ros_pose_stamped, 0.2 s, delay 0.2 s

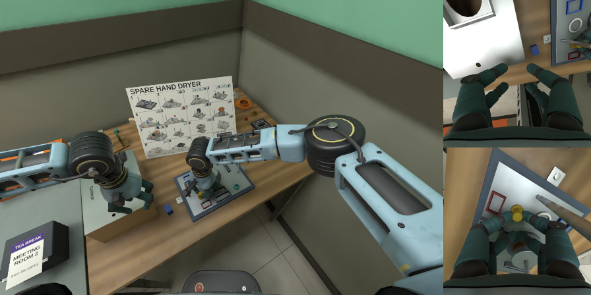R 418 70 861, 0 4 -100, 53 85 3, 10, tips 18 -12 131, 19 14 131, -19 5 128, -19 -6 128. L 321 241 981, 0 0 -100, 27 -96 0, 29, tips 19 23 131, 19 -22 131, -19 -23 131, -19 23 131. Base. Camera 130 3 1461, 63 0 -77, 1 -100 0
right_pose: {position: {x: 0.4182, y: 0.0702, z: 0.8606}, orientation: {x: -0.277, y: -0.961, z: -0.017, w: 0.006}}
right_gripper: {position: 0.0101}
right_thumb: {thumb_x: 0.0185, thumb_y: -0.0124, thumb_z: 0.1305}
right_index: {index_x: 0.0186, index_y: 0.0138, index_z: 0.1309}
right_middle: {middle_x: -0.0186, middle_y: 0.0052, middle_z: 0.1281}
right_ring: {ring_x: -0.0186, ring_y: -0.0060, ring_z: 0.1281}
left_pose: {position: {x: 0.3208, y: 0.2410, z: 0.9815}, orientation: {x: 0.991, y: 0.134, z: -0.002, w: 0.000}}
left_gripper: {position: 0.0288}
left_thumb: {thumb_x: 0.0186, thumb_y: 0.0225, thumb_z: 0.1311}
left_index: {index_x: 0.0186, index_y: -0.0225, index_z: 0.1308}
left_middle: {middle_x: -0.0186, middle_y: -0.0230, middle_z: 0.1309}
left_ring: {ring_x: -0.0186, ring_y: 0.0231, ring_z: 0.1310}
base: {forward: 0.0000, left: 0.0000, turn_left: 0.000}

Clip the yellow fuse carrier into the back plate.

right_pose: {position: {x: 0.4185, y: 0.0700, z: 0.8831}, orientation: {x: -0.277, y: -0.961, z: -0.017, w: 0.006}}
right_gripper: {position: 0.0000}
right_thumb: {thumb_x: 0.0185, thumb_y: 0.0001, thumb_z: 0.1254}
right_index: {index_x: 0.0186, index_y: -0.0058, index_z: 0.1220}
right_middle: {middle_x: -0.0186, middle_y: -0.0058, middle_z: 0.1224}
right_ring: {ring_x: -0.0186, ring_y: 0.0051, ring_z: 0.1227}
left_gripper: {position: 0.0287}
left_index: {index_x: 0.0186, index_y: -0.0224, index_z: 0.1308}
left_middle: {middle_x: -0.0186, middle_y: -0.0232, middle_z: 0.1305}
left_ring: {ring_x: -0.0186, ring_y: 0.0231, ring_z: 0.1305}
base: {forward: -0.0001, left: 0.0001, turn_left: 0.000}
